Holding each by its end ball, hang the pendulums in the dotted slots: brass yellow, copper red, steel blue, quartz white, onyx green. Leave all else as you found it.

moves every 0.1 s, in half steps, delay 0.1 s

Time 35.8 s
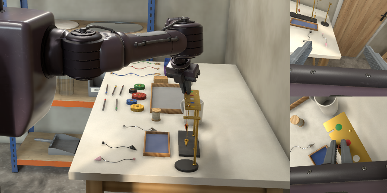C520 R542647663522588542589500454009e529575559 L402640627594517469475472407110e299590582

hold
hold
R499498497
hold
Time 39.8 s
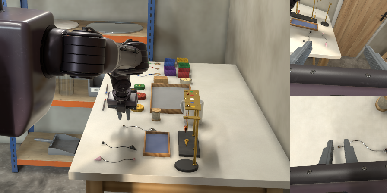C520 R484685688505587550600500491022e493596584 L401641627594517469475472407110e299590582

R503522495
R503526495
R503524495
R501520494
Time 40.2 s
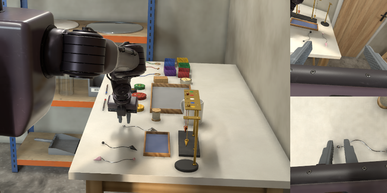C520 R484689688505587550600500491022e491598584 L401641627594517469475472407110e299590582

R501512494
hold
hold
R501498494500500500485
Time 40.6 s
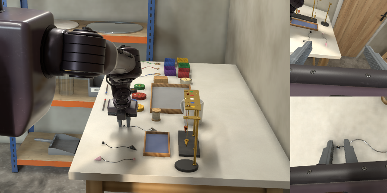C520 R484693688505587550600500491022e488600584 L401640627594517469475472407110e299590582

hold
hold
hold
hold
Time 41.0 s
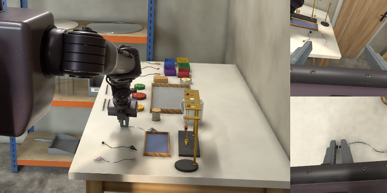C520 R484693688505587550600500491009e488600584 L401640627594517469475472407110e299590582

hold
R500498496500500500497
hold
hold
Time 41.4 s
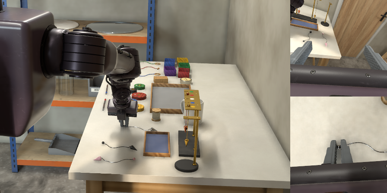C520 R484693688505587549600499491009e488600584 L401640627594517469475472407110e299590582

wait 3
R502498492
hold
hold
R501498494
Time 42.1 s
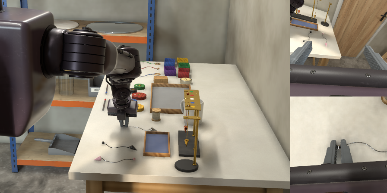C520 R484693687505587550600499491009e488600584 L401641627594517469475472407110e299590582

hold
R501496494
R504488493
R508476493
R523456490
R539436486499502502500
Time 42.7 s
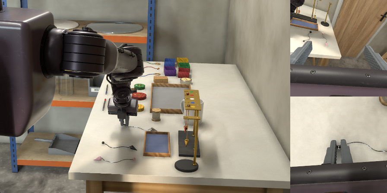C520 R484691687505587549600499491009e491599584 L401641628594517469475472407110e299590582

R557422482499506502500e556452488
R565416480497508501500
R570416478496510503500
R569416480496512503500
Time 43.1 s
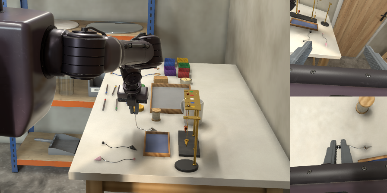C520 R496675684507587548599500487009e505589580 L401641627594517469475472407110e299590582

R566416478495514502500
R558416476495516502500
R546424472495516502500
R534434466495514502500
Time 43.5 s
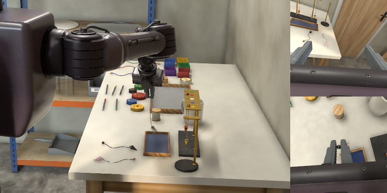C520 R510657680510589545597501476009e513579576 L401640627594517469475472407110e299590582

R529452457495514502500
R530472450495516502500
R536488440495516502500
R541496431495514502500
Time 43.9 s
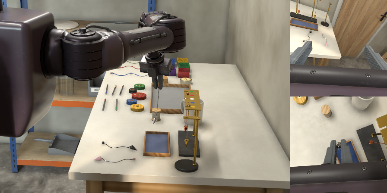C520 R517646671514591540594501465009e520574570 L401640627594517469475472407110e299590582

R543500426495514502500
R541500426495516502500
R538500432495514502500
R534500439495510502500
